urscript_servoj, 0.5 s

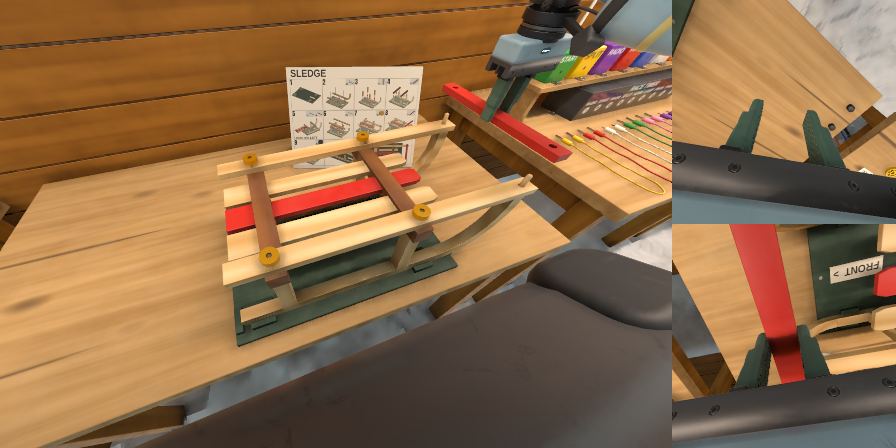R joints 151 64 -108 82 -78 103 17, 512 -480 295, 0 0 -100, -1 100 0, 29. L joints 142 71 -87 111 -73 111 -112, 420 384 313, 0 0 -100, -42 91 0, 44. Torso joints 379. Base. Head -20 52. Camera 195 -26 514, 58 -21 -79, -34 -94 0
servoj([2.6331, 1.1246, -1.8857, 1.4380, -1.3634, 1.7901, 0.2918]) # right
rq_move(187) # right
servoj([2.4846, 1.2453, -1.5134, 1.9423, -1.2784, 1.9309, -1.9515]) # left
rq_move(152) # left
set_torso([0.379])
set_base([0.000, 0.000, 0.0000])
set_head([-0.3482, 0.9080])

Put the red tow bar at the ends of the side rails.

servoj([2.5884, 1.1611, -1.8911, 1.4952, -1.3843, 1.7364, 0.3190]) # right
rq_move(255) # right
servoj([2.4847, 1.2461, -1.5133, 1.9428, -1.2783, 1.9310, -1.9517]) # left
set_base([0.000, 0.000, 0.0001])
